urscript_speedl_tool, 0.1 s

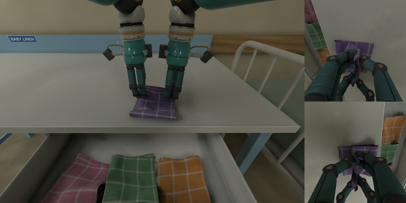R 54 211 347, -8 100 -5, -9 -6 -99, 0, tips 0 -6 144, 12 6 145, -12 7 146. L -31 210 355, 10 99 -6, 10 5 99, 0, tips 0 9 146, 12 -4 147, -12 -4 148. Base. Head 0 34. Camera 1058, 0 56 83, 100 0 0

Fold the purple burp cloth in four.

speedl(in_tool([0.004, -0.027, 0.045, 0.11, -0.01, -0.08]), a=5) # right
rq_move(255) # right
set_thumb([0.000, 0.000, 0.000]) # right
set_index([0.000, 0.000, 0.000]) # right
set_middle([0.000, 0.000, 0.000]) # right
speedl(in_tool([0.007, 0.020, 0.037, -0.12, 0.01, -0.03]), a=5) # left
rq_move(254) # left
set_thumb([0.000, 0.000, 0.000]) # left
set_index([0.000, 0.000, 0.000]) # left
set_middle([0.000, 0.000, 0.000]) # left
set_base([0.000, 0.000, 0.00])
set_head([0.00, 0.00])
